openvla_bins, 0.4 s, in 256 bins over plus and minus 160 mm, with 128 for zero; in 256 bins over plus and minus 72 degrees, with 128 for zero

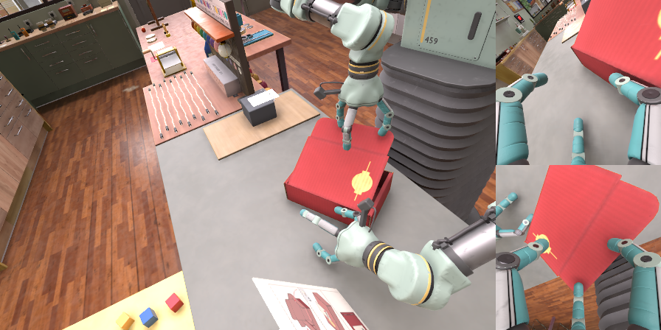R 272 -82 675, 16 77 62, 61 -57 55, 100, tips 0 -58 146, 50 28 147, -50 29 146. L 178 144 654, -43 -19 88, 82 -49 29, 103, tips 0 60 147, 52 -30 147, -51 -30 147. Base. Camera 650, -23 -70 -68

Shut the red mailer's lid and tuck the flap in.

142 140 154 124 126 131 180 128 128 128 128 129 127 128 128 128 128 128 128 128 128 128 186 128 128 128 128 128 128 128 128 128 128 128 128
